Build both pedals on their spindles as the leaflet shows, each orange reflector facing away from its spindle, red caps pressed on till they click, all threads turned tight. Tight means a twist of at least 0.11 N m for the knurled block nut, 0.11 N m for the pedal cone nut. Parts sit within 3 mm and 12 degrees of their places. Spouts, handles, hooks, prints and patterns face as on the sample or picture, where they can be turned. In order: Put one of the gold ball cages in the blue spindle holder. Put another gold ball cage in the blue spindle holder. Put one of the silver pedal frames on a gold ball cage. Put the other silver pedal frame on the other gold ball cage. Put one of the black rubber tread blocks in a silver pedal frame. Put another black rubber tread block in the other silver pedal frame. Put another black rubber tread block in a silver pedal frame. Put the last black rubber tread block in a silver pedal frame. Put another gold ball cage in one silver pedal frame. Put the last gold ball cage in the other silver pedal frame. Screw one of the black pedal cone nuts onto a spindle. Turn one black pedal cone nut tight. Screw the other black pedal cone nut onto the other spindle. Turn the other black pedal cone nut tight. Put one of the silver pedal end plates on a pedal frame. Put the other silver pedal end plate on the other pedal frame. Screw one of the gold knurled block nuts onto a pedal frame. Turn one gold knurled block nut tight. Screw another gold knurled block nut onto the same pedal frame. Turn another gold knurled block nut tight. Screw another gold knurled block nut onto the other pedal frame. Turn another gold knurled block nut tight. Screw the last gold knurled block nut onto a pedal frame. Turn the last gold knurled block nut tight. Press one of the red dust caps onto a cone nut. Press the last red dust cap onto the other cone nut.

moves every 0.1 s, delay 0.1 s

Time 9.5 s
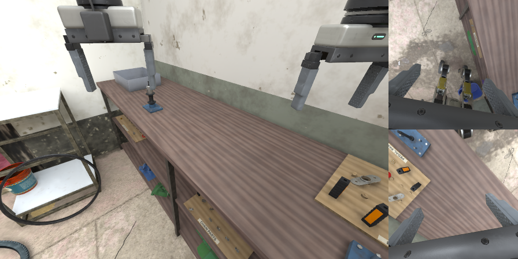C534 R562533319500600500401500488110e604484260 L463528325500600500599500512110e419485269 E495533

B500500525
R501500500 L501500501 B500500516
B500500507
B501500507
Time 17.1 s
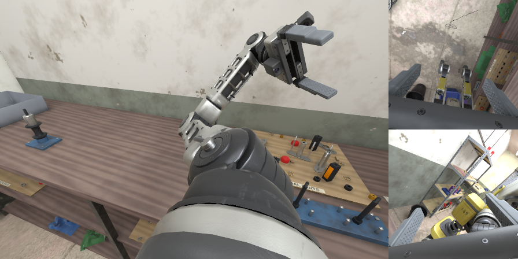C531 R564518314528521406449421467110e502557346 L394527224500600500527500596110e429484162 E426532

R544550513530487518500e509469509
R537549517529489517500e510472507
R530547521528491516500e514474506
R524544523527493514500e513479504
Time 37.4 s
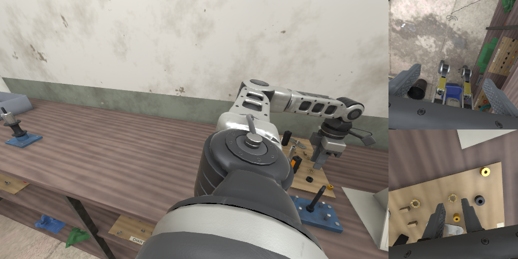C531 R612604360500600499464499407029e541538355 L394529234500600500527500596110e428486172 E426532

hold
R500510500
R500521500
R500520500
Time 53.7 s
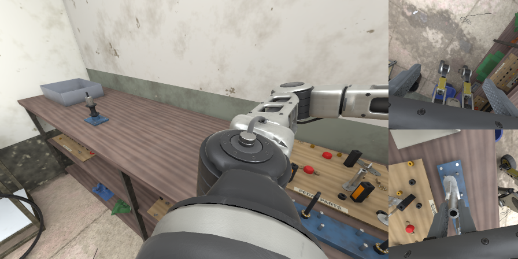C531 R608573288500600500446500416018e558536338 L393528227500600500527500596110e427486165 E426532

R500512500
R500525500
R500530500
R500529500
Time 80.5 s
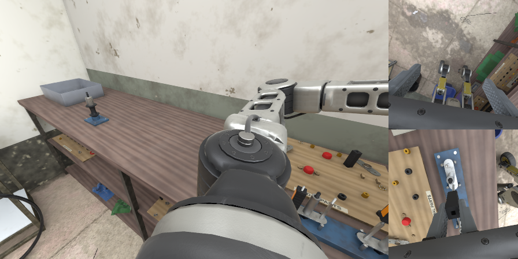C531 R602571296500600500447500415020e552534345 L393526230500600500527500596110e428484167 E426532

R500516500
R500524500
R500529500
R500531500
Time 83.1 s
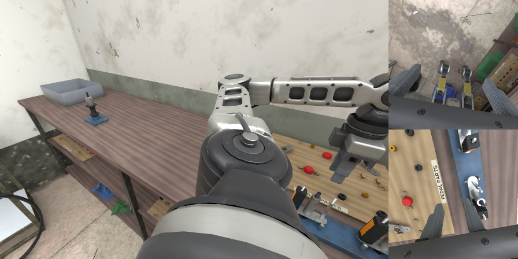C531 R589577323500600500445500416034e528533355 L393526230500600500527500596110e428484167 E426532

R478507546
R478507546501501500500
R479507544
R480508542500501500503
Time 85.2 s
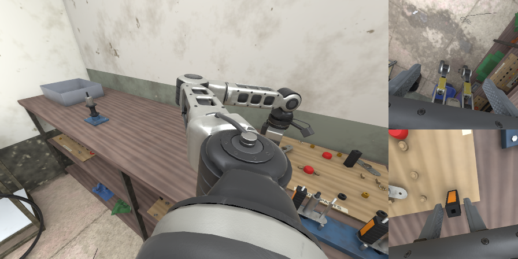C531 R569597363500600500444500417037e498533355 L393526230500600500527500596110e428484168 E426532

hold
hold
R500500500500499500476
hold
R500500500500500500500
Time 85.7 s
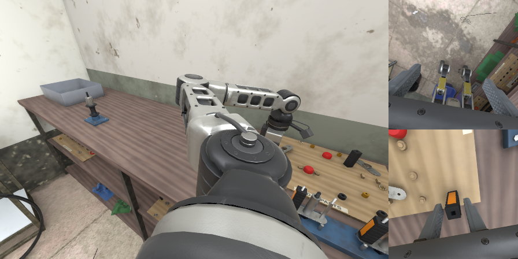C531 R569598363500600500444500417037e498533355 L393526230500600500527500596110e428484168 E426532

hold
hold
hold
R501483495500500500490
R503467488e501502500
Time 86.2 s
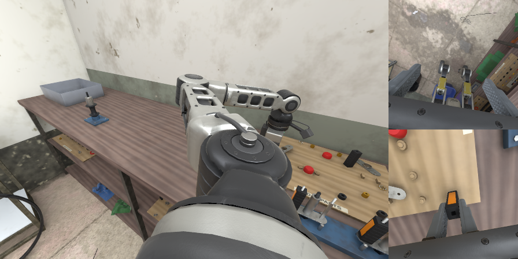C531 R570595362500600500444500417020e498533355 L393526230500600500527500596110e428484168 E426532

R506464476
R509467464
R511470458
R512472456
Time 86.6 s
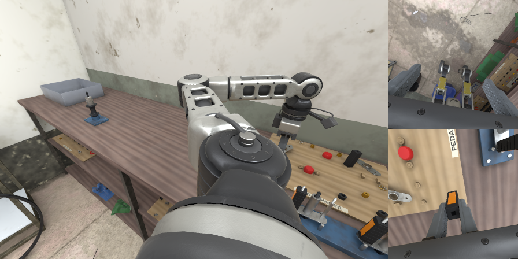C531 R573582345500600501444501417020e501535353 L393528227500600500527500596110e428486165 E426532

R512474454499499500500
R512476454
R512476455
R512477456
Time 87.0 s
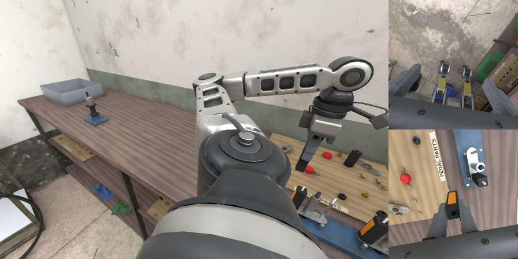C531 R578570325500600500445500416020e515534354 L393528227500600500527500596110e428486165 E426532

R511480457500499500500
R510485460
R508493468
R505500477
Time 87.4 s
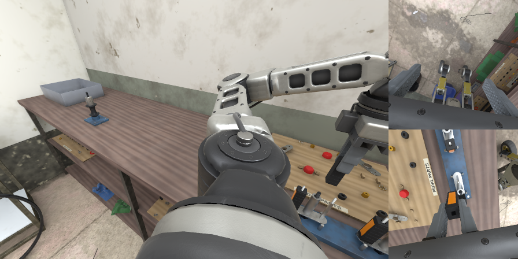C531 R582564308500600501446501416020e531534351 L393528227500600500527500596110e427486165 E426532

R503502488
hold
R500501500
hold
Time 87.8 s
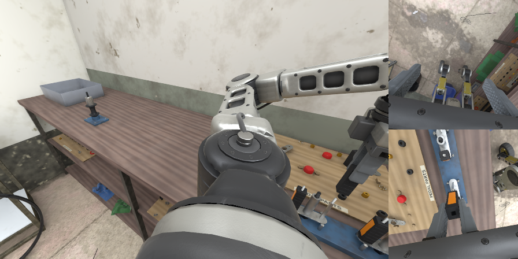C531 R583564305500600500446500416020e533534351 L393528227500600500527500596110e427486165 E426532

R500502500
R501508501
R501515502500499500500
R500516501
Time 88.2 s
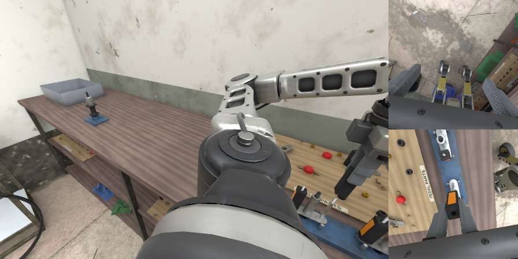C531 R583568305500600500446500416020e532534351 L393528227500600500527500596110e427486165 E426532

R500512500
R500509500
R500507500
R500504500
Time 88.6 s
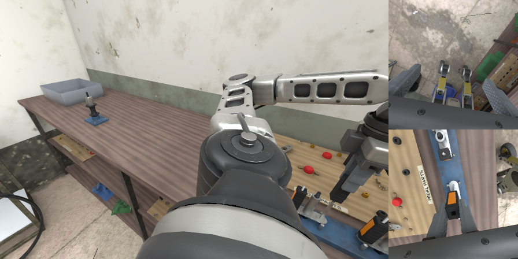C531 R583572305500600500447500415020e531534351 L393528227500600500527500596110e427486165 E426532

hold
hold
R500507500
R500516500
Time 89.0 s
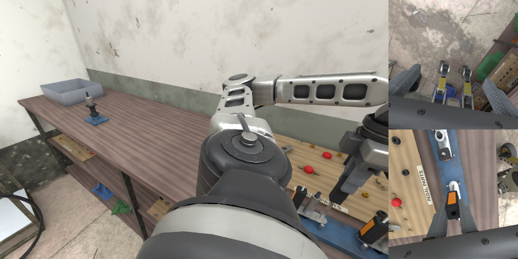C531 R583574305500600500447500415020e530535352 L393528227500600500527500596110e427486165 E426532

R500524500
R500529500
R500530500
R500528500
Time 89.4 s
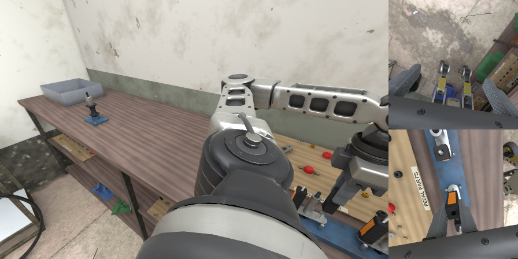C531 R583584305500600500447500415020e529535352 L393528227500600500527500596110e428486165 E426532

R500521500
R500513500
R500506500
hold
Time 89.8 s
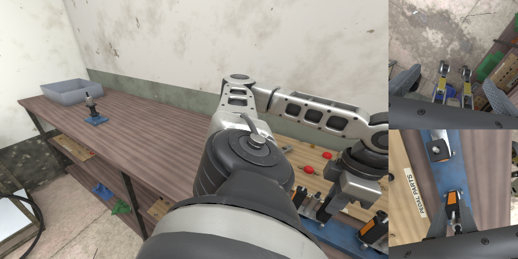C531 R583592305500600500447500415021e529535352 L393528227500600500527500596110e427486165 E426532

hold
R500500500
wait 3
R500500500500500500510
R500500500500500500509
hold
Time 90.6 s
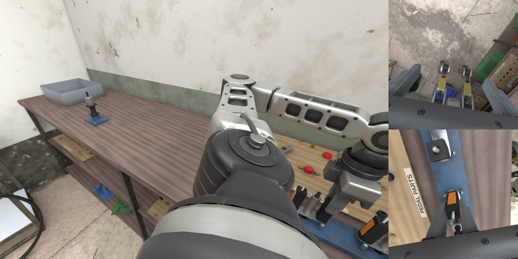C531 R583592305500600500447500415031e529535352 L393528227500600500527500596110e428486165 E426532

hold
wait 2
R500487500
R500474500
R500472500
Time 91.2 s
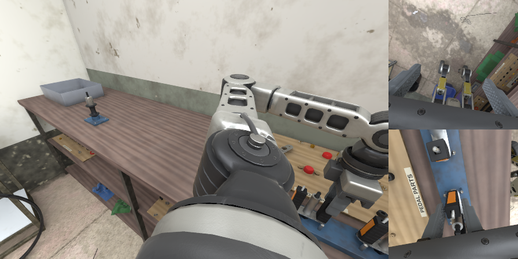C531 R583588305500600500447500415030e528535352 L393528227500600500527500596110e427486165 E426532

R500478500
R500488500
hold
hold
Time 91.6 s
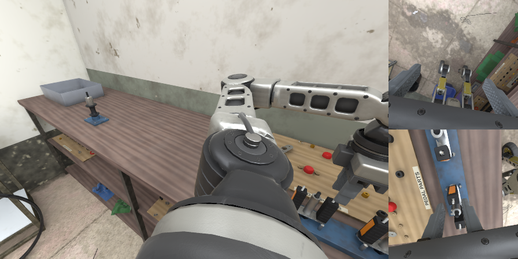C531 R583580305500600500447500415030e529534352 L393528227500600500527500596110e428486165 E426532

hold
B500500497
B500500488
B500500475
L500500501 B500500462
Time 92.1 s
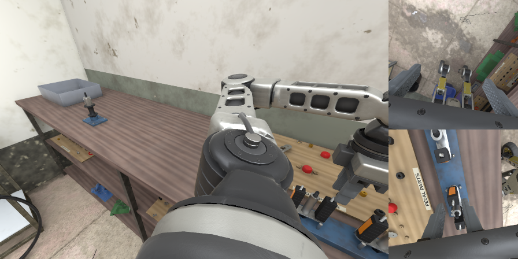C531 R584581304500600500446500416030e530534352 L393528228500600500528500596110e427486165 E426532

R501500500 B500500451
B500500442
L501500501 B500500434
B500500429
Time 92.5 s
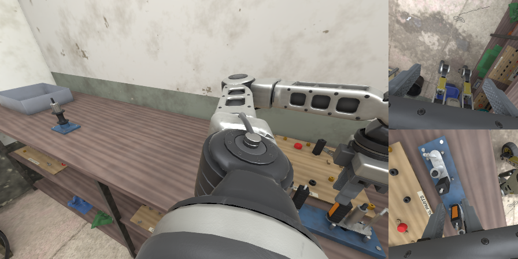C532 R586579305500600500445500417030e533533353 L393527232500600500529500596110e427485169 E426532

R500500499 B500500427
B500500427
B500500428
B500500433
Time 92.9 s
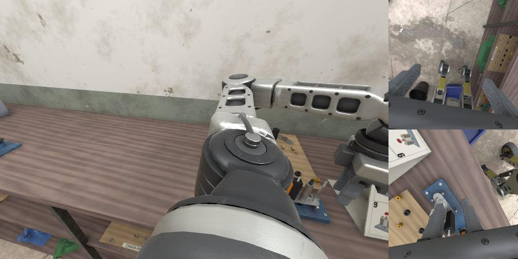C532 R587582302500600500442500419030e539536352 L393529236500600500532500595110e422487174 E426532

B500500440
B500500449
R500500501 B500500459
L499500499 B500500471
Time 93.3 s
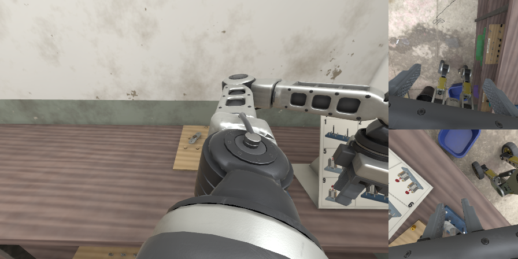C532 R585581304500600500445500416030e533535352 L394529230500600500528500596110e427486167 E426532

B500500485
R499500500 L500500498
hold
hold
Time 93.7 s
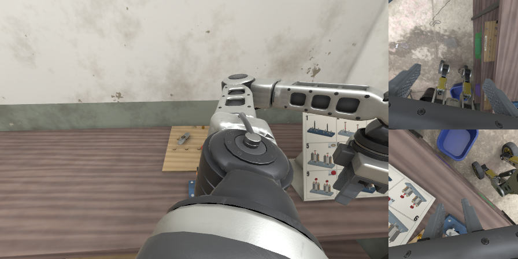C532 R584581305500600500447500415030e529535352 L394529227500600500527500596110e428486165 E426532

hold
R487498508500490500500
R473497516500480500500
R465498523500474500500
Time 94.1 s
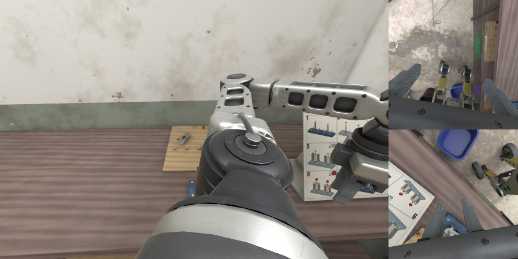C532 R580581308500600500456500410030e522534354 L394528227500600500527500596110e428486165 E426532

R464500528500471500500
R465501532500469500500
R468501535500469500503
R472501539500470500500
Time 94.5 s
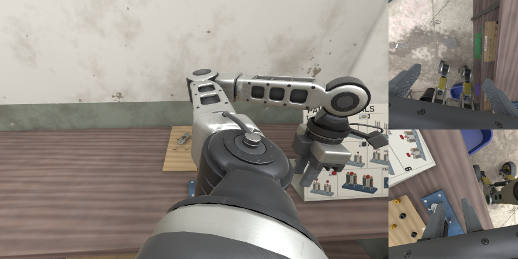C532 R566581319501600500493500400030e503532354 L394528227500600500527500596110e428486165 E426532

R476501541500470500500
R480501543500469500500
R483501545500469500500e477502490
R487502546500470501500e483500493
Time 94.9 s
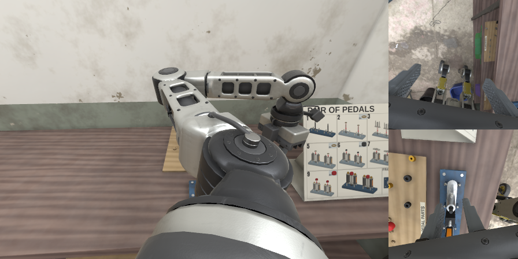C532 R555581337501600500540500408033e484530348 L394529227500600500527500596110e428486165 E426532

R491502547500470500500e493499496
R493501548500470500500
R495501548501469500500
R496502547501469500500
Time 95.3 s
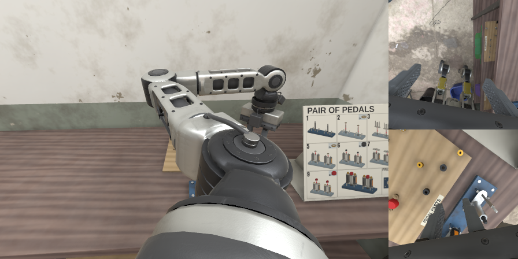C531 R550581359501600499577499436033e479530347 L393527228500600500527500596110e428485166 E426532

R498502547500470500500
R498501548500470500500
R498501548501470500503
R498501548501470500500
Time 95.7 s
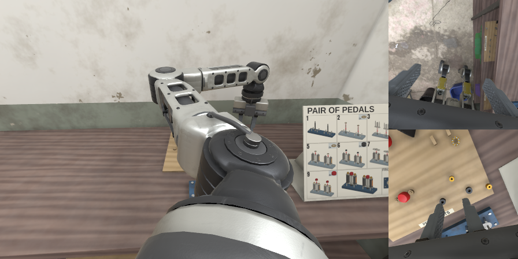C531 R549581380501600499598499479033e483529349 L394527228500600500527500596110e428485166 E426532

R498502547501470500500
R497503547501470500500
R495504546501471500500
R494506542500473500500
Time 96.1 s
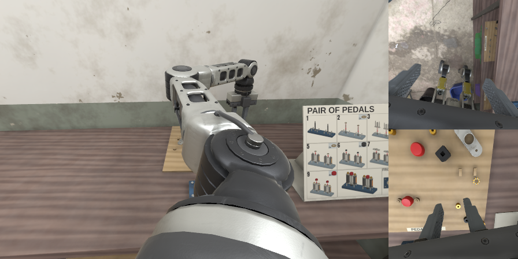C531 R547582404501600500595499531036e497529353 L393527228500600500527500596110e428485166 E426532

R493509537500475500500
R494512528501481500500
R497513518501488500500
R499509509
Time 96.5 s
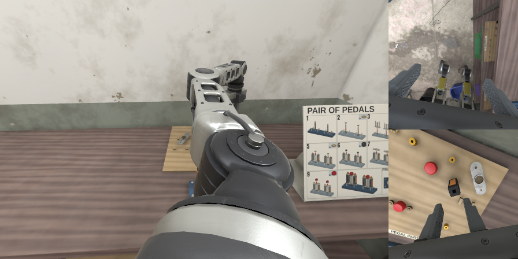C531 R544586417501600500580500559036e507531355 L394527228500600500527500596110e428485166 E426532

R500503503501499501500
hold
hold
R500509500
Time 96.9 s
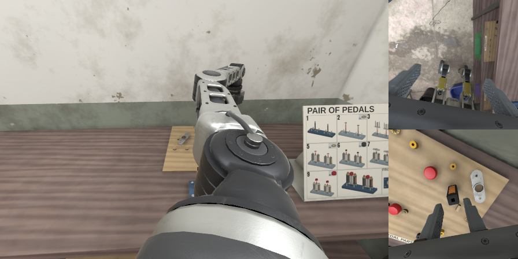C531 R543588419500600500577500563036e510532355 L393527228500600500527500596110e428485166 E426532

R500517501
R500519501
R500518500
R501514500
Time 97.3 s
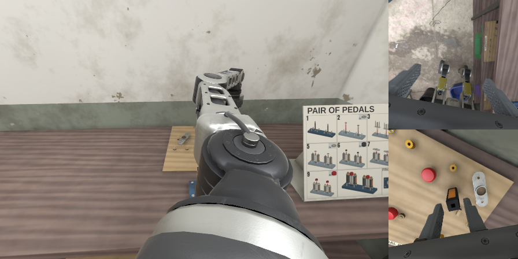C531 R543594420500600500578500563036e510534355 L394527228500600500527500596110e428485166 E426532

R501510500
R500505500
hold
hold
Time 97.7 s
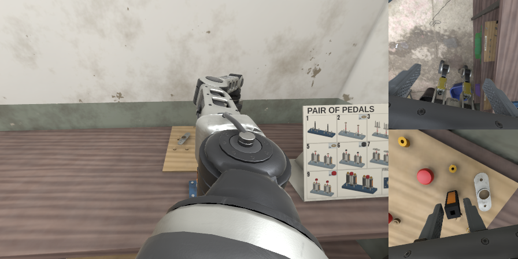C531 R543599420500600501578500563036e511536355 L393527228500600500527500596110e428485166 E426532

R500500500500499500477
hold
hold
hold
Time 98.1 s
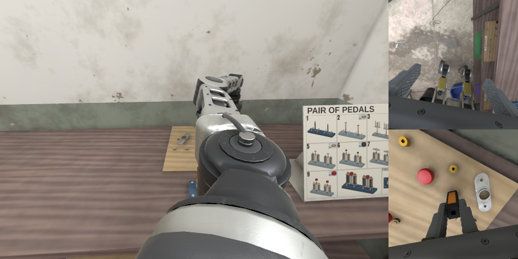C531 R543599420500600501577500564021e511536355 L393527228500600500527500596110e428485166 E426532

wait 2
R501486495500504500490
R502472488500509500500
R503469477500517500500e470490497
R504473466499525500500e465490494
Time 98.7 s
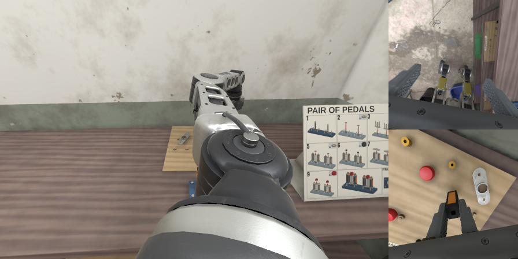C531 R544593417500600501581500559020e507533355 L393527228500600500527500596110e428485166 E426532

R505478461499529500500e466491492
R505482460499530500500
R504484460499530500500
R504486460499530500500
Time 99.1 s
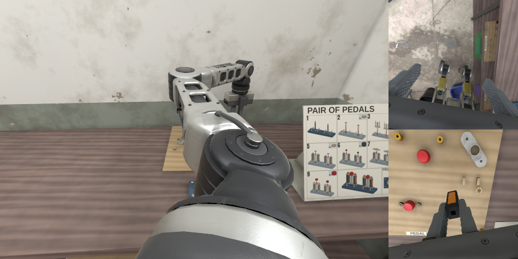C531 R546581399500600501599500515020e490528351 L394527228500600500527500596110e428485166 E426532

R504486459499529500500
R504487459499529500500
R504487460499530500500
R505486460499530500500
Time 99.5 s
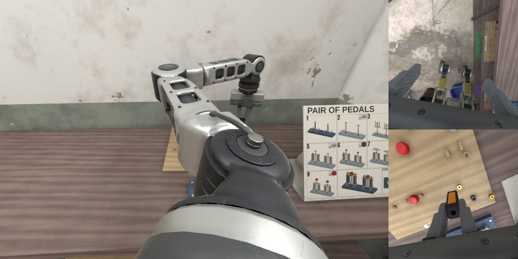C531 R548575381500600501596500470020e483527348 L394527228500600500527500596110e428485166 E426532

R506486460499530500500
R506487461499530500500e495495497
R507487461499529500500e497489497
R508487461499529500500e502490499
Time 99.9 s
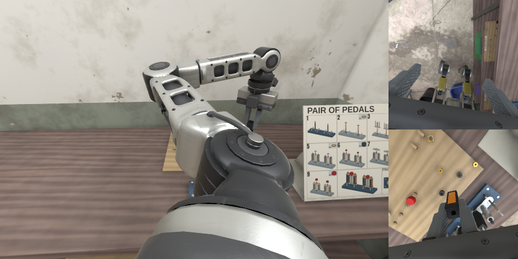C531 R550570366501600501576500435020e480525347 L394527228500600500527500596110e428485166 E426532

R510487461499530500500e506488500
R511488461500530500500e510490502
R512490463500529500500e513497505
R512494466499526500500e515496505
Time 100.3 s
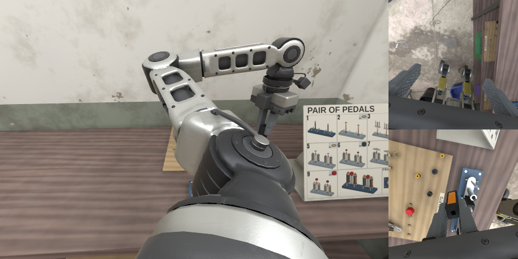C532 R555564345501600501534501406020e484522347 L394528227500600500527500596110e428486165 E426532

R510500474499520501500e512491503
R507504483500514500500e509493501
R504504491500507499500
hold
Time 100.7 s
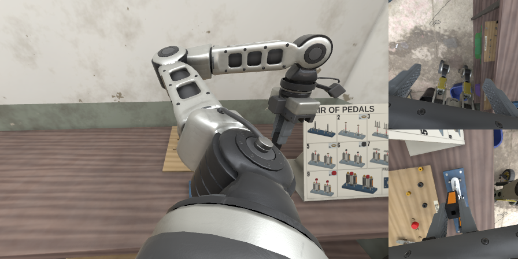C532 R558565335500600501507501400020e488519348 L394529227500600500527500596110e428487165 E426532

hold
hold
R501508501500500501500
R501516501500501501500
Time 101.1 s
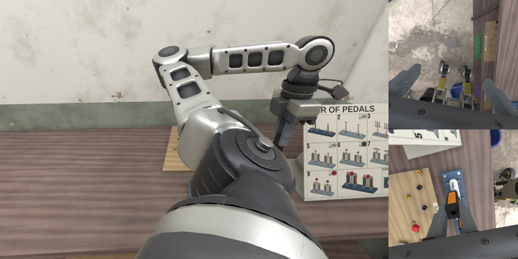C532 R559566335500600500506500400020e488519348 L394528227500600500527500596110e428486165 E426532

R501516500
R501511500
R500508500
R500507500
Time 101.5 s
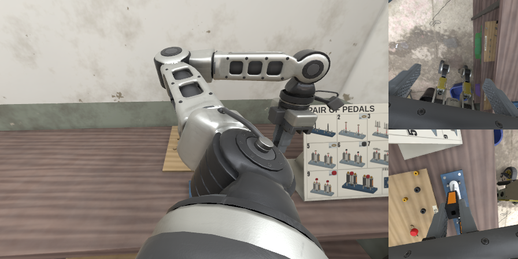C532 R559571335500600500506500400020e488519348 L394528227500600500527500596110e428486165 E426532

hold
R500501500
hold
hold
R500507500
